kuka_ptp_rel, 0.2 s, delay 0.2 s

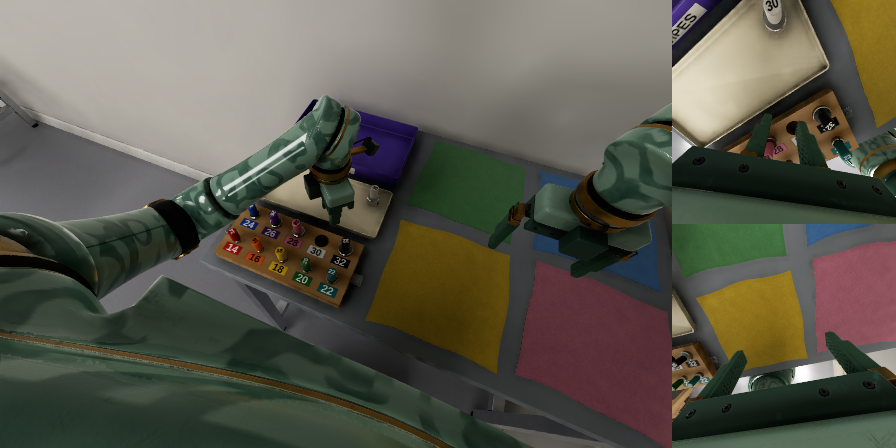R joints 115 40 -122 117 -108 79 -129, 412 -181 182, 0 0 -100, -1 -100 0, 110. L joints 36 24 -38 109 153 156 114, 418 164 88, -2 1 -100, -72 -69 1, 35. Torso joints 357. Base. Camera 122 27 578, 48 20 -86, 39 -92 0

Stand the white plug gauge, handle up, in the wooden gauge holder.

R: PTP_REL {A1 0.07, A2 0.02, A3 0.02, A4 0.05, A5 0.02, A6 0.05, A7 0.00}
L: PTP_REL {A1 3.60, A2 -5.04, A3 0.80, A4 -8.83, A5 -0.31, A6 -3.40, A7 -0.76}
